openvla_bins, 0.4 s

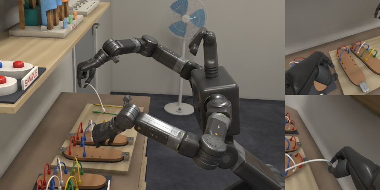R -282 -48 1915, -29 92 27, -83 -10 -55, 0, tips 15 36 124, 17 58 125, 7 45 62, -10 43 56, -22 42 50. L -147 183 1591, 2 65 76, 99 7 -8, 9, tips 15 -29 124, 15 -64 126, 6 -43 74, -10 -40 66, -21 -39 59. Base. Camera 911, 3 -93 -37

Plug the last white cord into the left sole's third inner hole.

139 131 78 95 172 124 0 128 128 128 128 128 128 128 128 128 128 128 128 128 128 128 128 128 128 128 128 128 26 128 128 128 128 128 128 128 128 128 128 128 128 128 128 128 128 128 128
